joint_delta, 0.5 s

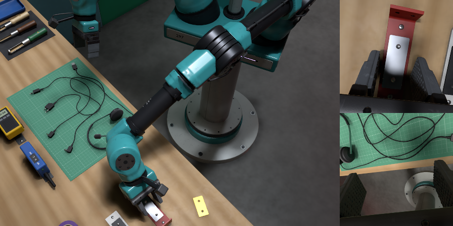R joints 19 14 139 -104 4 -70, 498 -360 153, 42 10 -90, -44 -84 -31, 94. L joints -19 80 46 -55 69 -69, 854 47 34, 22 47 -85, 91 -41 1, 44. Camera 1159 249 1039, -51 -23 -83, -41 91 0

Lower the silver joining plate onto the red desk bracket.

L466462496525547481549
